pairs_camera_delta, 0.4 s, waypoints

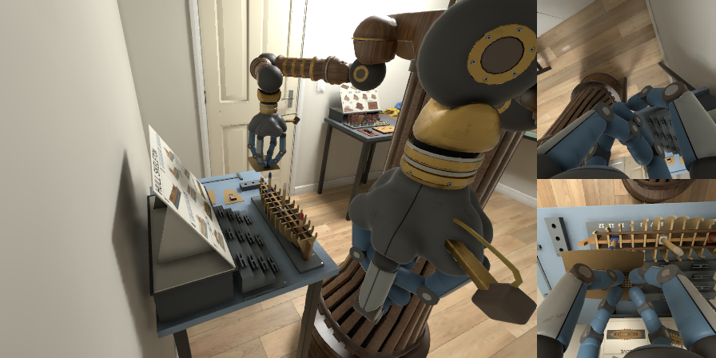R -9 -67 938, -5 87 49, -40 43 -81, 18, tips 0 -18 176, 20 -1 177, -1 19 177, -21 -1 177. L 150 152 328, -3 87 49, -73 31 -61, 4, tips 0 16 166, -25 0 113, -1 -7 177, 15 0 151. Base. Camera 645, 4 -87 -49

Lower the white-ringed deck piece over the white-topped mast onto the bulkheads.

R: position x=+60 y=+41 z=-69 rotation rx=-0.6 ry=+1.8 rz=+0.3 grip=-15 thumb thumb_x=+0 thumb_y=+7 thumb_z=-4 index index_x=-16 index_y=+1 index_z=-9 middle middle_x=+0 middle_y=-14 middle_z=-8 ring ring_x=+15 ring_y=+1 ring_z=-8 | L: position x=+0 y=+1 z=+1 rotation rx=+0.0 ry=-0.6 rz=-0.2 grip=+1 thumb thumb_x=+0 thumb_y=+1 thumb_z=+3 index index_x=-1 index_y=+0 index_z=+1 middle middle_x=+0 middle_y=-1 middle_z=-1 ring ring_x=+3 ring_y=+0 ring_z=-3 | base forward=+0 left=+0 turn_left=-0.1
